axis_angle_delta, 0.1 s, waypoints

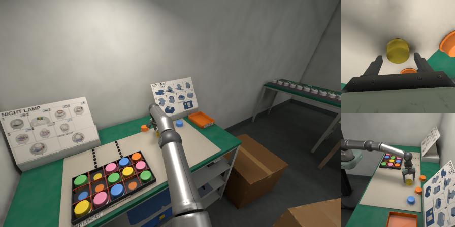R 768 -267 48, 12 -22 -97, 88 47 0, 80. Base. Camera 9 103 709, 73 -45 -52, -52 -85 0

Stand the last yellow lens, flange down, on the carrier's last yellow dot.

position: 0.1 0.0 -0.1; rotation: 0.32 0.33 -0.89 0.5
base: 0.0 0.0 0.0
